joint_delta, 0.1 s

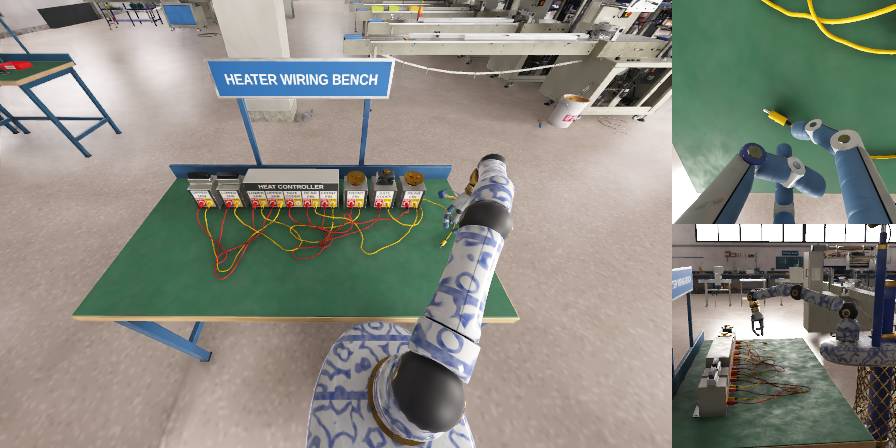R joints 31 67 1 38 4 93 17, 561 -278 68, -21 22 -95, 63 -71 -30, 26, tips 0 28 102, 15 9 146, -15 9 147. Torso joints 540. Base. Head 0 49. Camera 18 151 712, 66 0 -75, 0 -100 0

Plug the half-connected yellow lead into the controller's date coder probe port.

R503504498516486480462499t500500499i500500500m500500500
